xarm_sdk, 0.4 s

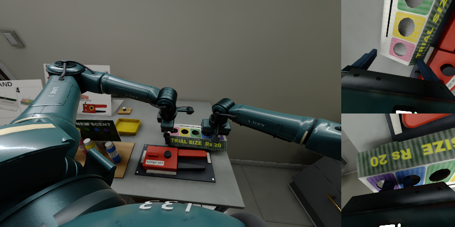R 508 76 876, 15 7 -99, -42 91 0, 20. L 417 251 923, 24 11 -96, -87 -41 -27, 110. Base. Head 32 39. Camera 100 46 1320, 66 42 -62, 54 -84 0
right.set_servo_cartesian([508.0, 76.3, 875.9, -179.9, 9.4, -155.2])
right.set_gripper_position(156)
left.set_servo_cartesian([416.7, 251.4, 922.8, -164.6, -0.1, -64.6])
left.set_gripper_position(850)
base.move(0.0, 0.0, 0.0)
head.move(32.4, 38.6)

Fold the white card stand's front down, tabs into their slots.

right.set_servo_cartesian([501.5, 72.1, 860.3, -179.4, 8.6, -154.8])
right.set_gripper_position(94)
left.set_servo_cartesian([431.7, 257.9, 934.9, -182.0, -0.3, -64.5])
left.set_gripper_position(847)
base.move(0.1, 0.1, 0.0)
